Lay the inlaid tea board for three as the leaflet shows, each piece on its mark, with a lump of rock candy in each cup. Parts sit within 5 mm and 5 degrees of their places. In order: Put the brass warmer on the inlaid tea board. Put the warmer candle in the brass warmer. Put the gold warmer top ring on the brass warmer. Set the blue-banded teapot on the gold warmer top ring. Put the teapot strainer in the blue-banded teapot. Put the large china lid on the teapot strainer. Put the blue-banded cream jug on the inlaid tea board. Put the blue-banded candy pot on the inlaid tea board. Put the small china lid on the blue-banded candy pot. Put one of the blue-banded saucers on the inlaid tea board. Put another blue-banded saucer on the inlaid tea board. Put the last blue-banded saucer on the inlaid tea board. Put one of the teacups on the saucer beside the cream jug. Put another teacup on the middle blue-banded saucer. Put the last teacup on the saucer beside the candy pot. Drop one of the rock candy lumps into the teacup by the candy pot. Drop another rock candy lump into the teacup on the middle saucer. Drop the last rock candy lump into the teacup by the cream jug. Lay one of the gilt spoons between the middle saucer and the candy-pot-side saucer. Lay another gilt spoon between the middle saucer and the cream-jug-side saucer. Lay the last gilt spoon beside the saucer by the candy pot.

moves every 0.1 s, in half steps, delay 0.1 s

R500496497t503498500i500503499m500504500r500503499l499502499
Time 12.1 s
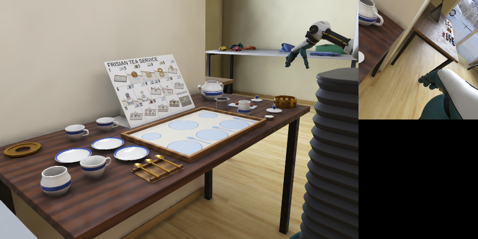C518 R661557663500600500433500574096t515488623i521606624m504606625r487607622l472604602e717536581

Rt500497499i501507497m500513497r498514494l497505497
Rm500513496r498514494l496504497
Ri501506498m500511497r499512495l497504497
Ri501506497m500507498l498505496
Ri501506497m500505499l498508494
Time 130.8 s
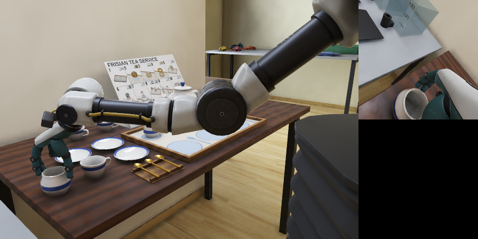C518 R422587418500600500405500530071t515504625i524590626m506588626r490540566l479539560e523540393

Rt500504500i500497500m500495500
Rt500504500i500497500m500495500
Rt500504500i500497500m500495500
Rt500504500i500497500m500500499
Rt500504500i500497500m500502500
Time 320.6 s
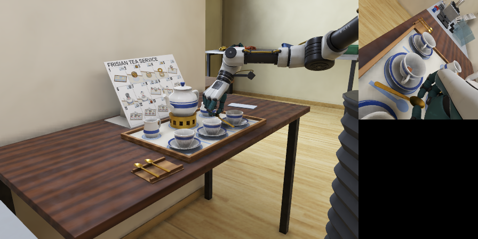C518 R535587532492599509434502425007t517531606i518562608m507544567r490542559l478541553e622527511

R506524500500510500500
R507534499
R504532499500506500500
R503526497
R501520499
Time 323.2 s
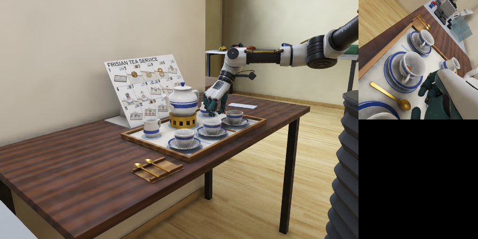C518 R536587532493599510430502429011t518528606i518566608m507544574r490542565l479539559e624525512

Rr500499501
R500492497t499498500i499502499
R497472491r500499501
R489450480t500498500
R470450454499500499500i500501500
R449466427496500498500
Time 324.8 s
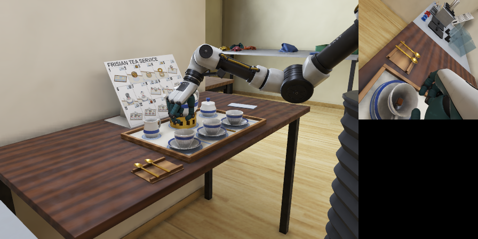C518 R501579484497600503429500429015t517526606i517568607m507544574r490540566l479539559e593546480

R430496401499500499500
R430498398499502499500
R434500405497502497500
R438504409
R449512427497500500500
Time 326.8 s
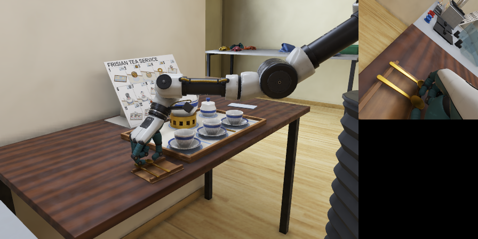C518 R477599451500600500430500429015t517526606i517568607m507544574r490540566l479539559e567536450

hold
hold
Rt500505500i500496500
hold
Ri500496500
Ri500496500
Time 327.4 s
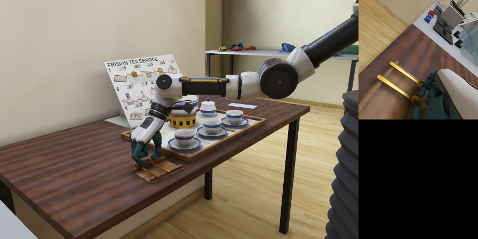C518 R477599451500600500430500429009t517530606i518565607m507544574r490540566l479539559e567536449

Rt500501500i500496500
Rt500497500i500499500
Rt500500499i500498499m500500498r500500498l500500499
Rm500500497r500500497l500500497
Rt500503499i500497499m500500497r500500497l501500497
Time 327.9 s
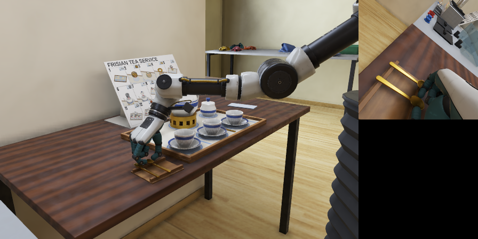C518 R477599451500600500430500429008t517529606i518562607m507544573r490540565l479539559e567536449

Rm500500497r500500497
Rm500500497r500500497l501501498
Rm500500497
Rm500500497r500501498l500501498
hold
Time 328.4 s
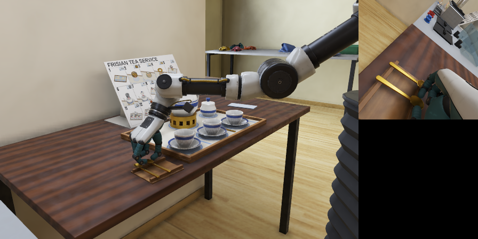C518 R477598451500600500430500429007t517531606i518562607m507544568r490540561l479540555e567536449

R501490499
R501474499r500501499
R503452500
R506432503501500501500
R511420512
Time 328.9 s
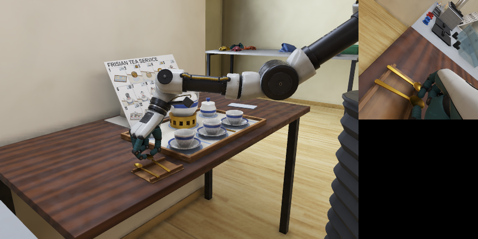C518 R477593451500600500430500429007t517531606i518562607m507544566r490541559l479540554e568537450

R521414527504498502500
R533426546504498502500
R542444562504498502500
R549466575503498503500
R552482580503496503500
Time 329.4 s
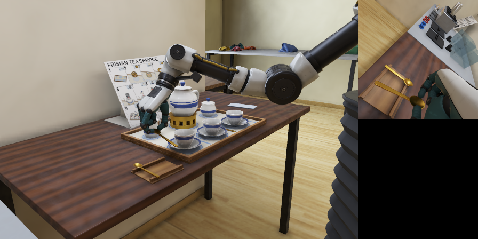C518 R483577461498600503430500428007t517531606i518562607m507544566r490541559l479540554e573542456

R555492583503496503500
R556496582504498502500
R556498582504498502500
R556500582
R555504583503498503500
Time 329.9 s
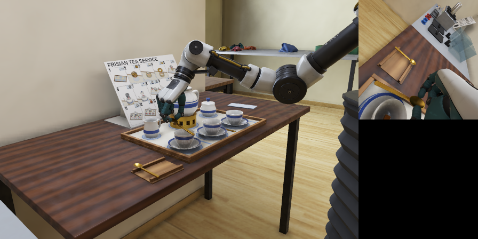C518 R496576481495600506432501427007t517531606i518562607m507544566r490541559l479540554e585545473

R553510582503498503500
R549520575503498503500
R542528565503498503500
R533538546
R522542529503498500500
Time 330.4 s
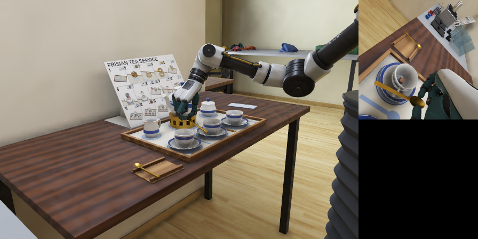C518 R507581500493599508433501426007t517531606i518562607m507544566r490541559l479540554e598543488

R514536514
R504516504501500501500
R503502500
R503496497501500501500
hold
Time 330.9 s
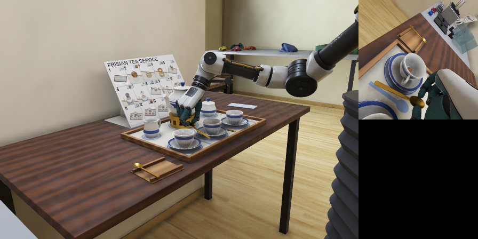C518 R509587503492599509433501425007t517531606i518562607m507544566r490541559l479540554e600544490

hold
R503510500500506500500
R507524502500512500500
R508534500500512500500
R506532500
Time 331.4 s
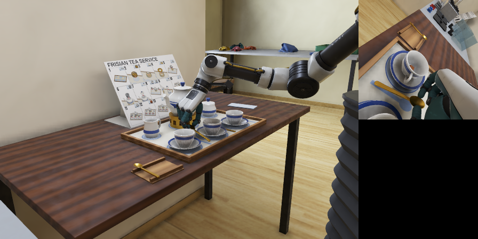C518 R510590503493599509431502428007t517531606i518562607m507544566r490541559l479540554e602545489

R504528499
R501520499500502500500
R503510497
hold
hold
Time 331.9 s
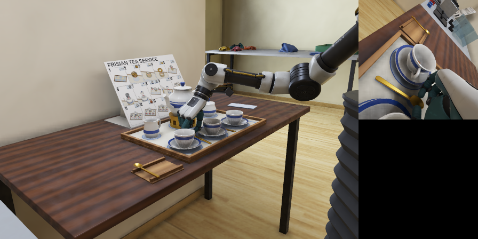C518 R510597503493599509428502430007t517531606i518562608m507544566r490541559l479540554e602546487

Rm500500501
Rr500500501l500500501
Rt500501500i500499500
Rt499500500i500499500m500500499r500500499l500500499
Rt500497501i500502500m500500499r500500499l500500499
Ri500503500
Rt500497500
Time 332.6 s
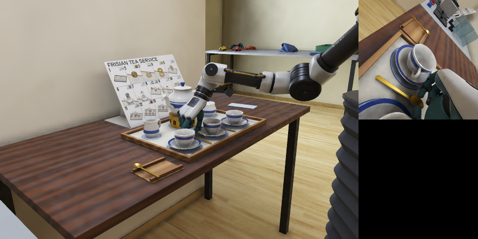C518 R510596503493599509428502430007t517531606i518562608m507544567r490541559l478540554e603546488

Rt500499500m500500502r500500502l500500502
hold
Rt500500499
R501488499
R501472499
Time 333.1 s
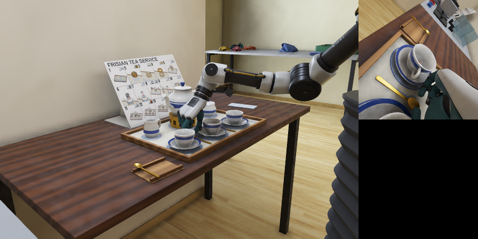C518 R510596503493599509428502430011t517528606i518565608m507544568r490541561l478540555e603546487

R501456499t500500501m500500503r500500502l500500501
R500448497t500500501m500500504l500500502
R503458497m500500504
R501474499m499500503r500500502l500500502
Ri499501500
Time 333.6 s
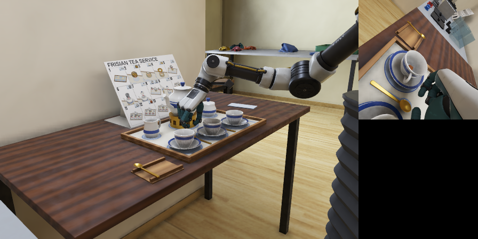C518 R510588503493599509428501430011t517528606i518565608m507543572r490541563l478540557e603545490

Rr500500502
Rm500500501r500499502l501499502
R501496499501498499500t499494500i499506500
R505492509507492493500t498485505i498517506
R507488519514486486500t497486507i498517508
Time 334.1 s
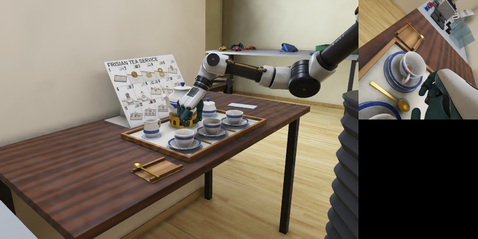C518 R510587504494599510429502430016t517525607i517569608m506543574r490540566l479539560e603544490

R509486527519480482500t498489507
R511486526522480482500
R515488527522480482500t499496503
R518492524523480484500
R519492526523480484500t501499500
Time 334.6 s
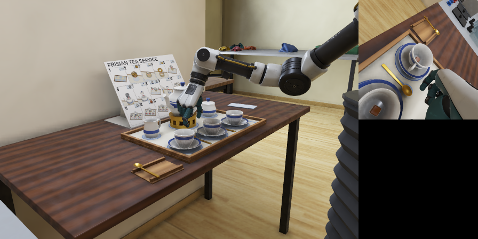C518 R513585511505597525443523422039t514510615i515584616m506543574r490540566l479539560e595542487

R518494522522480485500t501500500
R512494513
R507496504507494496500
hold
hold
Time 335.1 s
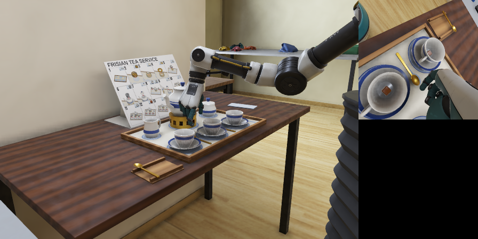C518 R516585515509592537454537419039t515510616i515584616m506543574r490540566l479539560e590541485

hold
R507498502497504503500t501494506i500510509
R513498507494506503500t497483509i500518509
R518500513494508503500
R517500512494508503500t499489501i500507500
R518502510496508504500t502496499i500501500
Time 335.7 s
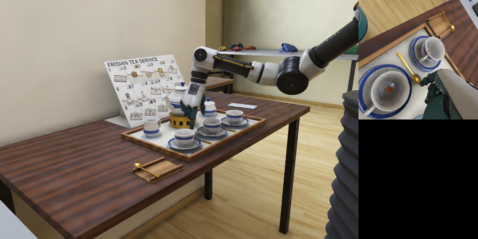C518 R517585517509593535451535420063t513495625i515602625m506543574r490540566l479539560e593541487

R517498509494508506500
hold
hold
R501498499
hold
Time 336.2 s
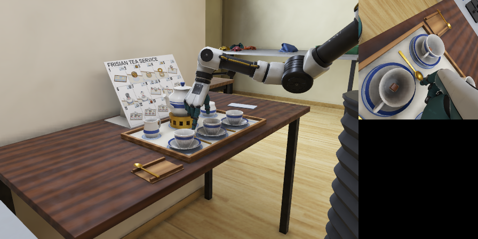C518 R520586519508595531446530421067t515491624i515603625m506543574r490540566l479539560e598541491

hold
hold
R506508497
R507520499
R507524499
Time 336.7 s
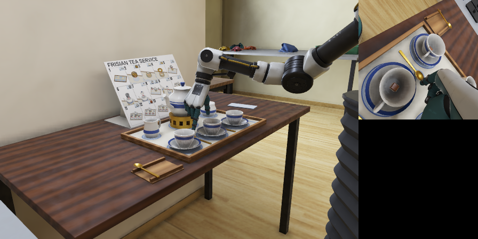C518 R520588519508595531446530421067t515491624i515603625m506543574r490540566l479539560e598541491

R504518499
R503510497
hold
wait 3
R500496497
R499496496
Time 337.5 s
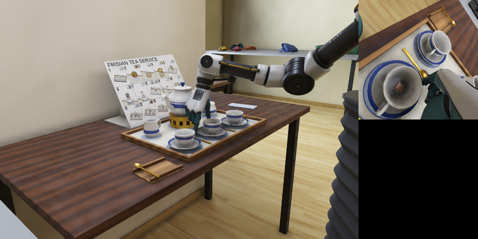C518 R521591519508595531446530421067t515491624i515603625m506543574r490540566l479539560e598542490

R496496493
R497494494
R497494494
R499496496
R499496496
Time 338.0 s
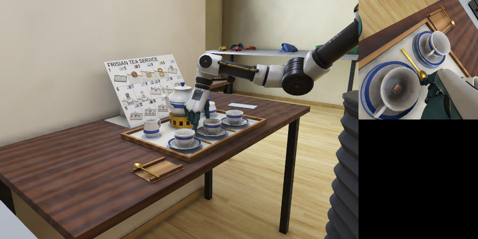C518 R520591518508595531446530421067t515491624i515603625m506543574r490540566l479539560e597542489

hold
hold
hold
R502498496
R500500494
R499500493
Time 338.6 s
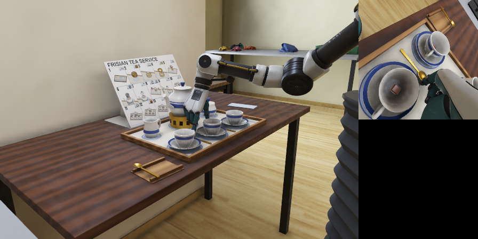C518 R519591518508595531446530421067t515491624i515603625m506543574r490540566l479539560e597542489

hold
hold
R500494497
hold
hold
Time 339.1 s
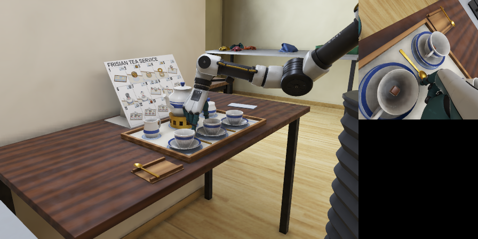C518 R519592517508595531446530421067t515491624i515603625m506543574r490540566l479539560e596542488

hold
R503484497t500513501i500488501
R503470497t500515498
R501450499t500513495i500488496
R500440497t500510489i500491489
R499434496t501510485i501489483
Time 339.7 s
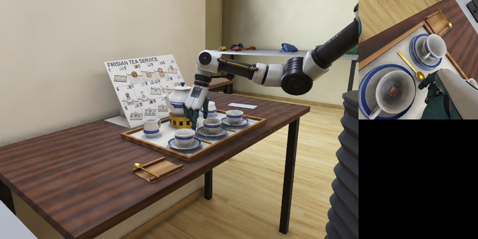C518 R519587517508595531446531421046t515506622i515589625m506543574r490540566l479539560e597542489

R499440493t501512487i501490486
R500460494t501513493i501490493
Rt501510497i501490498
Rt501504499i501495500
Ri500496500
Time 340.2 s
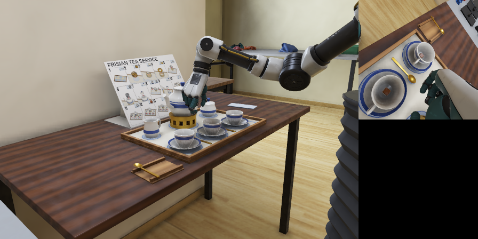C518 R518577516508595531446530421020t516523607i517572608m506543574r490540566l479539560e596539491

Rt500499500i500498500
hold
R502496496500502500500i501498499
R492496480494508503500t500502500i500499500
R478496460487516504500i500498499l500500499
